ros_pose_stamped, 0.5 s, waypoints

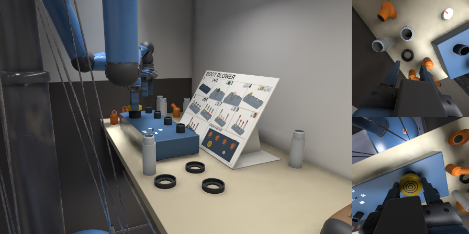R 298 -3 119, 0 0 -100, 59 81 0, 59. L 501 130 136, 0 0 -100, -91 -41 0, 54. Base. Camera -394 -816 330, 74 63 -24, 65 -76 1
right_pose: {position: {x: 0.2978, y: -0.0026, z: 0.1185}, orientation: {x: -0.307, y: -0.952, z: 0.000, w: 0.001}}
right_gripper: {position: 0.0587}
left_pose: {position: {x: 0.5010, y: 0.1304, z: 0.1365}, orientation: {x: 0.840, y: -0.543, z: 0.001, w: 0.002}}
left_gripper: {position: 0.0539}
base: {forward: 0.0000, left: 0.0000, turn_left: 0.000}

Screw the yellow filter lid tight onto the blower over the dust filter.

right_pose: {position: {x: 0.2978, y: -0.0026, z: 0.1165}, orientation: {x: -0.762, y: -0.647, z: 0.000, w: 0.001}}
right_gripper: {position: 0.0537}
left_pose: {position: {x: 0.5009, y: 0.1304, z: 0.1357}, orientation: {x: 0.837, y: -0.548, z: 0.001, w: 0.003}}
base: {forward: -0.0004, left: 0.0000, turn_left: 0.000}
